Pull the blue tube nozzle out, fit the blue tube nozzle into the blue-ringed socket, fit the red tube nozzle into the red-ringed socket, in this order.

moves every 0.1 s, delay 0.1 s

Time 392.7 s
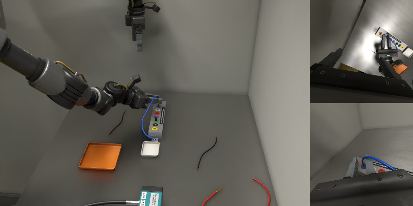C529 R507686590584533542545500410022e434631506 L484640620500600500517500402110e436539591

R498500498 L500494500
R495500497 L501488500e498489505
R490500495 L502477500
R485499493 L503468499499499500500
R477497491 L503458499
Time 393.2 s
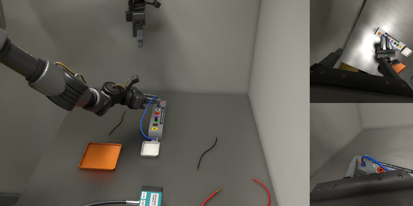C529 R504686589584534542545500410022e434631504 L484634620500600500517500402110e435535592

R472494489501501501500e505501482 L503453499
R471487487502503503500 L502450500e487469508
R476478486504507505500 L500449500e486468510
R486470482507512509500 L499449500e485470509
R497465477510517512500 L497451500e485473507
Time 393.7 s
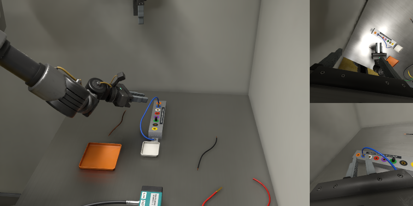C529 R491680583585536538539506408022e437631495 L485610619500600499518499402110e430521594

R510463469513521514500 L496455501
R520465464515524515500 L496462501501501500500
R528470460516526515500 L497472500
R531475459516526514500 L498482500
R534479457516526513500 L499491500
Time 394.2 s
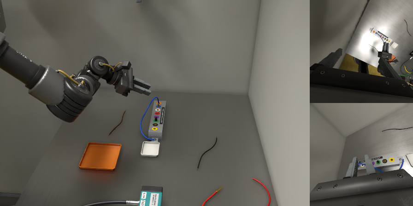C529 R498664566585551517498534406022e440629486 L484591620500600500517500402110e423510596

R536480456516527512500
R536482456516527511500
R534483456515526510500
R534484455515526509500
R533484455514527509500
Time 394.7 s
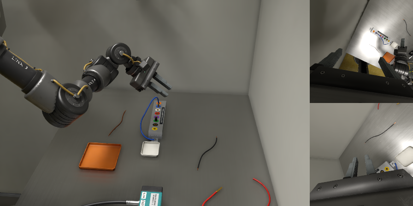C529 R514654544576565496452552430022e437632482 L484590620500600500517500401110e422509597

R532485455514527509500
R532484455515526510500
R530484455515525510500
R529483455515526510500e516478514
R527482455514526510500e520473513
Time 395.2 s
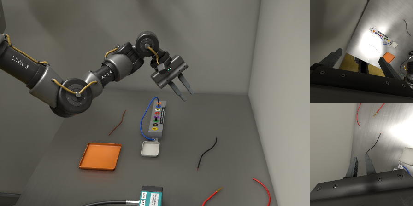C529 R529647520559579484420554474022e441629486 L484590620500600500517500401110e422509597

R525482455515525511500e522470510
R523481454516524511500e523467505
R521479453517523511500e524461503
R519478453517523511500e524457499
R517477453517523511500e524453494
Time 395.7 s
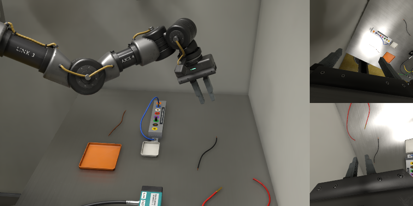C529 R541638497537592489411538524022e451613490 L484590620500600500517500401110e422509597

R513476454518522511500e523449488
R511475455519520510500e521445482
R508477460518518509500e517447478
R506479465516515507500e513450475
R503484475512511505500
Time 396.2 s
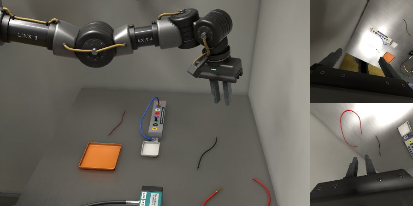C529 R546627476519598510422509562022e462588483 L484590620500600500517500401110e422509597

R502488483508507503500
R500495492
R500497497501501500500
hold
hold
